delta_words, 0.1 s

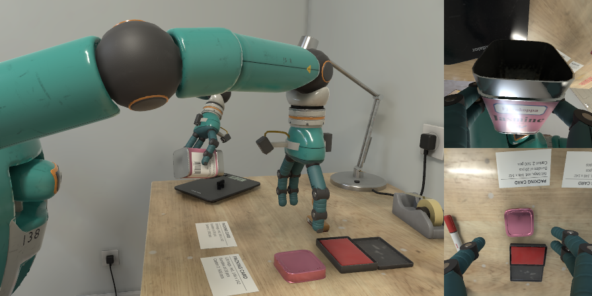R 139 236 590, -1 100 -1, -23 1 97, 100, tips 0 -59 145, 12 58 147, -12 58 147. L -70 241 931, -26 76 -60, 61 -35 -71, 66, tips 0 44 145, 12 -40 146, -12 -40 146. Camera 1234, 0 21 98, 100 0 0

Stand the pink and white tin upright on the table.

R right 0 open 1t500500500m500499500 L right 15 down 2 near 12 tipaway 6 ccw 1 tipright 7 close 15t500458486i500535491m500535491
